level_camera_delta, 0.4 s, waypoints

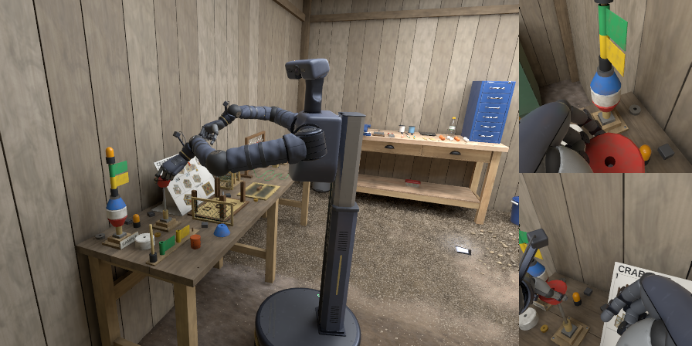R -252 294 1481, -11 77 -63, -99 0 17, 22, tips 15 21 125, 15 73 126, 6 44 74, -10 40 66, -22 39 60. L -423 431 1309, -47 83 29, 47 -4 88, 46, tips 15 -4 124, 15 -85 125, 6 -45 63, -10 -43 56, -22 -42 51. Base. Camera 1428, 1 29 96, 100 -2 0

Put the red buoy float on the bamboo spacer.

R500500500500500500499t500500500i500500500m500500500r500500500l500500500 L500544500500500500485t502481500i501518499m500500500r500500500l501501501 B500500500
